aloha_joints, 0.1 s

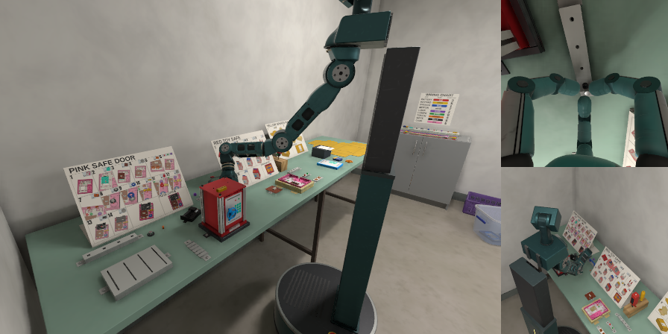R joints -18 30 54 38 -96 73, 473 199 21, 0 0 -100, 58 -82 0, 14, tips 0 -16 136, 13 8 136, -13 8 136. Torso joints 757. Base. Camera -67 1010 559, 44 -83 -35, -88 -47 1
[-0.316, 0.523, 0.946, 0.664, -1.684, 1.279, 0.10, 0.000, -0.016, 0.136, 0.013, 0.008, 0.136, -0.013, 0.008, 0.136, 0.757, 0.000, 0.000, 0.000]

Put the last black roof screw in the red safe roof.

[-0.314, 0.526, 0.905, 0.663, -1.650, 1.245, 0.07, 0.000, -0.013, 0.135, 0.011, 0.007, 0.134, -0.011, 0.006, 0.134, 0.757, 0.000, 0.000, 0.000]
